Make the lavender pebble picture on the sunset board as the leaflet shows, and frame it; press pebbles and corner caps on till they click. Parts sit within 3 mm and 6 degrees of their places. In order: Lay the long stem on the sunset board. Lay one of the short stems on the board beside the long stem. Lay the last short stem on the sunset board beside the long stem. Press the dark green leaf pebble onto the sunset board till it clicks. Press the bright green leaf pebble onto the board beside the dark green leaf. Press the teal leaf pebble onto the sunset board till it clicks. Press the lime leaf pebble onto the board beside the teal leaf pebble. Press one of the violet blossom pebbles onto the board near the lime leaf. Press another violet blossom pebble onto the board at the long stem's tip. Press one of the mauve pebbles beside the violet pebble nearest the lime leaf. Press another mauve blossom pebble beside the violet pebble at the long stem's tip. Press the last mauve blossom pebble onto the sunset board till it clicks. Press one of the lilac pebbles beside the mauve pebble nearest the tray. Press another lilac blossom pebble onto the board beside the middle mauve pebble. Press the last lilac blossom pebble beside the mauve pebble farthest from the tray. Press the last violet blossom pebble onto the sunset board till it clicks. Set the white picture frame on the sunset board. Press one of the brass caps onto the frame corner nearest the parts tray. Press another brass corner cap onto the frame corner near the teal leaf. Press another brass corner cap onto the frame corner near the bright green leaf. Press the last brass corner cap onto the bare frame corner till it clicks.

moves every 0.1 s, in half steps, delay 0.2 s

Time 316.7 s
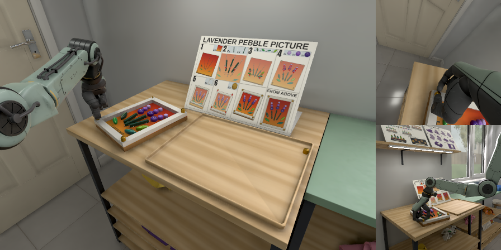C532 R409598423509598481457521588003t522538628i526566628m508554576r486552567e414542325

R500494498
R500492498
R500492498
R500492500
hold
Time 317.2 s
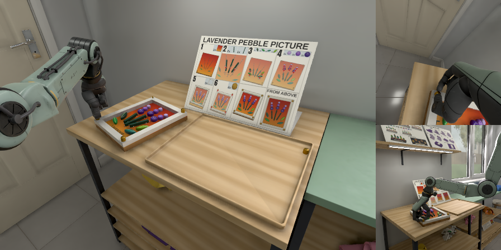C532 R409597423509597480457522588002t521540630i525567630m508554576r486552567e414542325

R500494502
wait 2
R500498500t501506497i500495497
R500500500t500500499i500499500
Rt500499500i500501500
Rt500499500
Rt500499500i500502500
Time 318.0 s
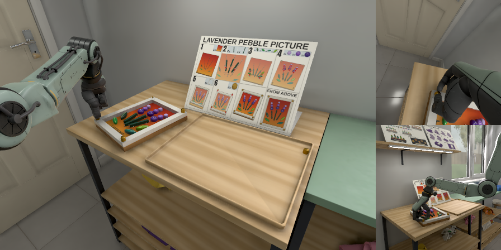C532 R409597423509598480457522588002t521540630i525567631m508554576r486552567e414542325

Rt500498500i499504500m500499503r500499503
R500498500t501496499i499506500m500498508r500497507
R500494500t501498499i499505500m500498509r500497508
R500486498502500500500t501500500m499500507r500498507
R502480498502502500500t500501500m499500505r500500505
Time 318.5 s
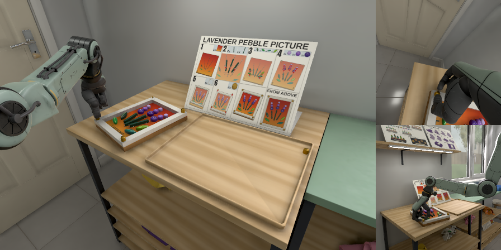C532 R409596423509598480457522588008t522536629i524574631m508552584r487549574e414542325

R515478494502504502500m500500504
R534478488504508502500r500500502
R557482480506514503500
R575488474508518503500
R592492470510522503500
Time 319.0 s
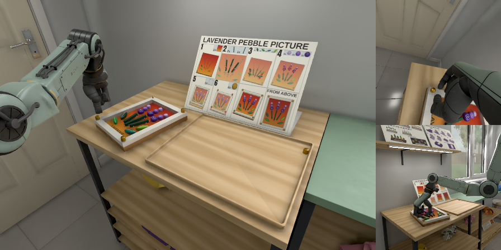C532 R417591420507598483463518591007t522537629i524575631m508552589r487548579e415543321

R600494467510526503500
R605494463510526501500
R607494463510526501500
R605494463510526501500
R604494465510526499500
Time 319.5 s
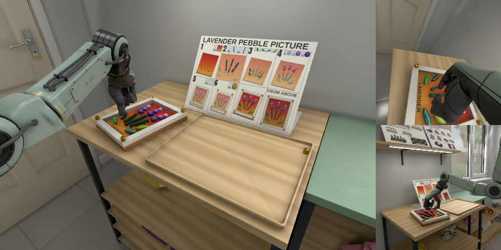C532 R444588411500600493485507599007t522537629i524575631m508552589r487548579e418545310

R604496465510526497500
R604496465510526497500
R605498463510526497500
R604498465510528497500
R604500465510528497500
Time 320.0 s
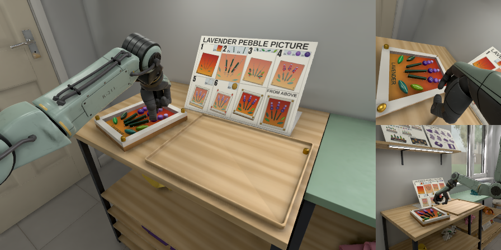C532 R473587402500600504510496599007t522537629i524575631m508552589r487548579e419546305

R604500465511526495500
R604500465511526495500
R602500465511526495500
R602502465509526493500
R602504465509528493500
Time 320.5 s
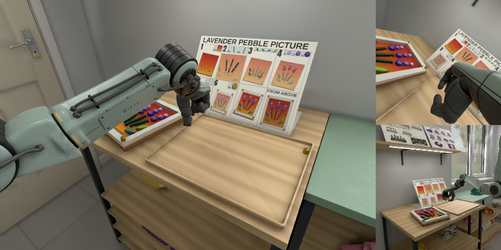C532 R503587392504599515535485592007t522537629i524575631m508552589r487548579e424545305

R604504467507528495500
R604504467505526494500
R604504467503526494500
R604506467500528498500
R604504469500528498500
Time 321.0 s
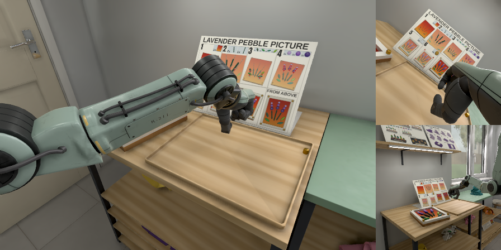C532 R532588382512597519557477579007t522537629i524575631m508552589r487548579e435543307

R604504469498526498500
R604506469498526498500
R604508471498528498500
R596512472498526498500
R585516475498522498500
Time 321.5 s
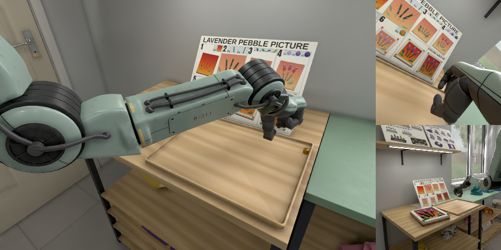C532 R561590372516597515575478562007t522537629i524575631m508552589r487548579e452536311

R567522479498518498500
R548526487500512498500
R527526495500508498500
R512522499
R504514502
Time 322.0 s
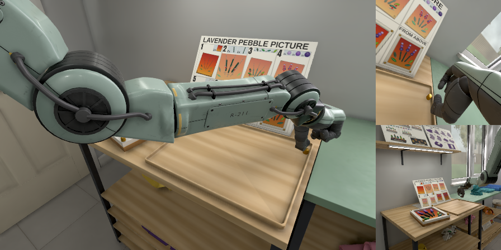C532 R578596367518597513583478551007t522537629i524575631m508552589r487548579e464530313

R502508502
hold
R500502500
hold
hold
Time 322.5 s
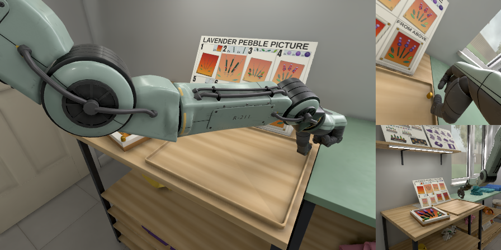C532 R579599367519597512584477550007t522537629i524575631m508552589r487548579e466528314

hold
R495502510
R490506517
R492510515498500500500
R495514510
R498518504
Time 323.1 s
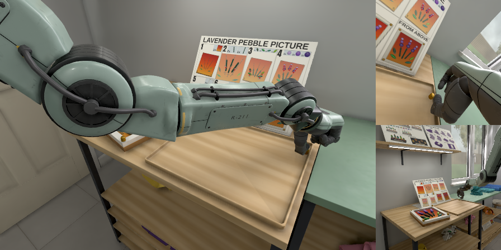C532 R577600369519597512584477550007t522537629i524575631m508552589r487548579e466528315

R500520500
R500516498
R500512498
hold
hold
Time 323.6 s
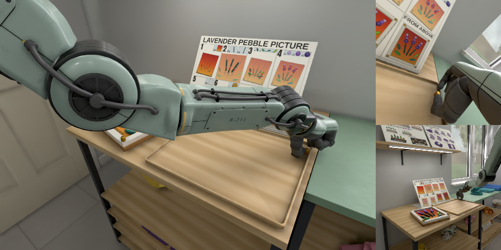C532 R577605370519597511584478550007t522537629i524575631m508552589r487548579e467527316

R498500500
hold
Rt500501500i500498500
Rt500505500i500495500
hold
Ri501495500
Rt500503500i501495500
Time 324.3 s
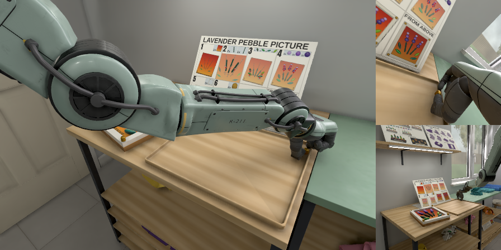C532 R577605370519597511583478550005t522539629i524573631m508552589r487548579e467527316

Rt500499499i500499499
Rt500501498i500497497m500500497r500500498
Rt501502498m500499496r500500496
Rt501504499i501496499
R500496500m500500496r500500496
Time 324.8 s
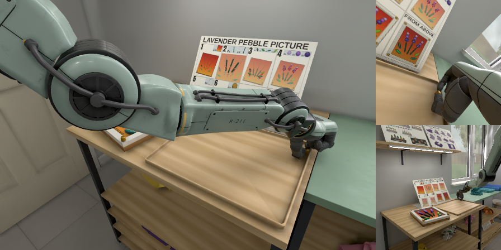C532 R577605370519597511584478550001t522541628i524569630m508552588r487548578e467527316

R500494500m500500496r500500497
R500488500t500504498m500500496r500500497
R500480500m500500496r500501497
R498470502
R495462506
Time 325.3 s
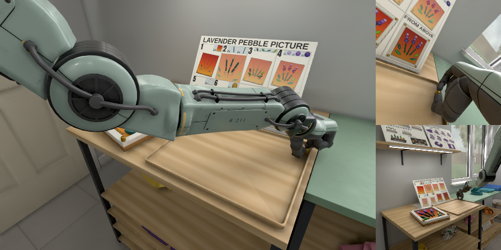C532 R577603370519597511583478550000t523541629i525569631m508552581r487548573e466528315

R487458513i500496498m500502498r500501498
R474456521
R454462537
R434476549
R423486560
